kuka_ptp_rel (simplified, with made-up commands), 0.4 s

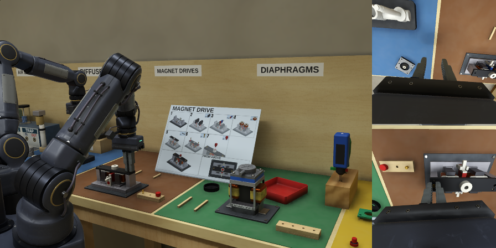R joints -21 47 23 90 -37 65 -144, 432 50 88, 0 0 -100, -43 90 0, 8. L joints 15 9 -4 94 -19 71 7, 402 400 182, 0 0 -100, 35 -94 0, 35. Torso joints 509. Base. Camera -184 -1082 499, 60 77 -20, 78 -62 -4

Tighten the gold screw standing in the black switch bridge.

R: PTP_REL {A1 -3.90, A2 -0.98, A3 -6.08, A4 -0.18, A5 4.74, A6 -1.72, A7 20.05}
R: GRIP(5.4)
L: PTP_REL {A1 0.02, A2 0.01, A3 -0.01, A4 0.04, A5 0.00, A6 -0.06, A7 -0.01}
